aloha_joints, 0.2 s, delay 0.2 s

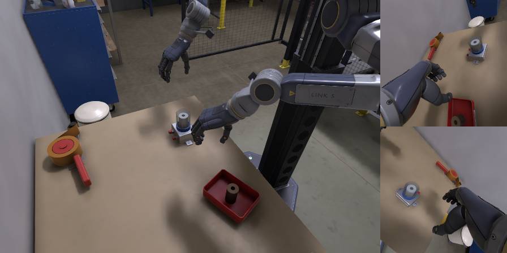R joints 56 91 -116 122 39 -48 70, 421 -148 987, 0 0 -100, 94 33 0, 80, tips 15 -1 124, 21 94 126, 4 94 125, -13 95 121, -27 93 108. L joints 77 78 -109 116 62 -42 13, 420 208 974, 0 -1 -100, -83 56 0, 47, tips 15 -16 124, 21 -78 125, 4 -78 125, -12 -79 122, -28 -81 109. Torso joints 669. Base. Camera 648 656 1471, -25 -70 -67, -94 33 1
[1.339, 1.361, -1.904, 2.024, 1.091, -0.732, 0.231, 0.49, 0.015, -0.016, 0.124, 0.021, -0.078, 0.125, 0.004, -0.078, 0.125, -0.012, -0.079, 0.122, -0.028, -0.081, 0.109, 0.970, 1.592, -2.019, 2.134, 0.678, -0.846, 1.228, 0.83, 0.015, -0.001, 0.124, 0.021, 0.094, 0.126, 0.004, 0.094, 0.125, -0.013, 0.095, 0.121, -0.027, 0.093, 0.108, 0.669, 0.000, 0.000, 0.000]

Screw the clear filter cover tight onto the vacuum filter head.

[1.338, 1.359, -1.905, 2.022, 1.088, -0.731, 0.231, 0.49, 0.016, -0.016, 0.124, 0.021, -0.078, 0.125, 0.004, -0.078, 0.125, -0.012, -0.078, 0.122, -0.027, -0.081, 0.109, 0.996, 1.606, -2.029, 2.130, 0.696, -0.800, 1.182, 0.83, 0.015, -0.001, 0.124, 0.021, 0.093, 0.125, 0.004, 0.094, 0.125, -0.013, 0.095, 0.121, -0.028, 0.096, 0.107, 0.670, 0.000, 0.000, 0.000]
